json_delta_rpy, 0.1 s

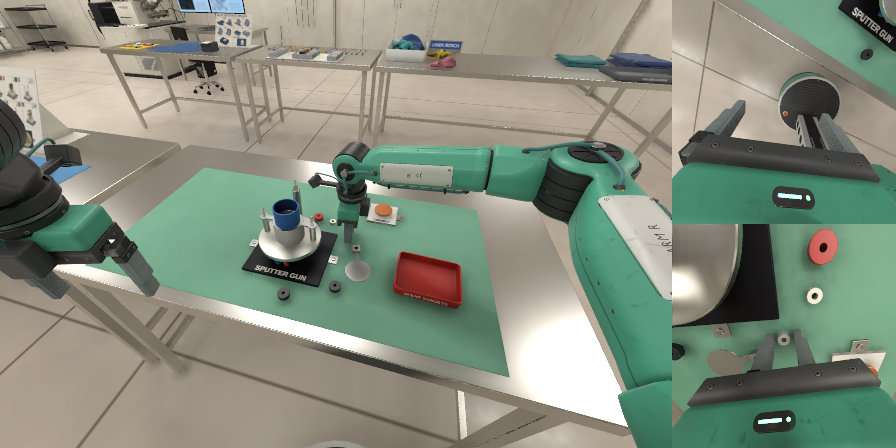R 631 -52 13, -1 1 -100, 98 -20 -1, 29. L 347 299 207, 0 0 -100, 0 -100 0, 110. Camera 138 -1 502, 74 -2 -68, -3 -100 0

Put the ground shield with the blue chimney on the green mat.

{"right": {"position": {"x": 0.4, "y": 0.7, "z": 6.3}}}
